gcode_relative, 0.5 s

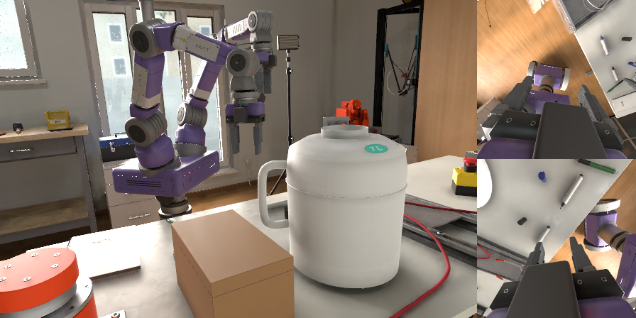R 450 -322 969, -1 0 -100, -100 2 1, 52. L 428 -40 1117, 0 0 -100, 0 -100 0, 94. Camera 711 -1111 1134, -33 92 -22, 94 33 -5

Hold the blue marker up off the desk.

T1 G91 G1 X48.6 Y32.6 Z-43.2 A0.0 B0.0 C-34.1 S51.9
